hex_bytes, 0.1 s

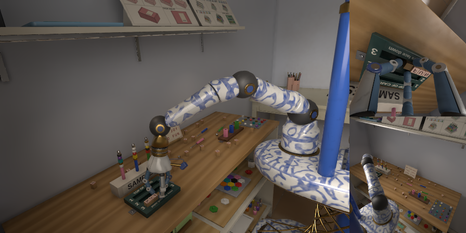R -104 510 654, -12 99 -12, -65 -17 -74, 28, tips 0 -21 146, 19 11 146, -20 11 146. Base. Camera 546, -3 32 95, 100 9 0

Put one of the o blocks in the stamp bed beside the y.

7F77F37AF8017FE80EC9F800800800800800800800800800800800800
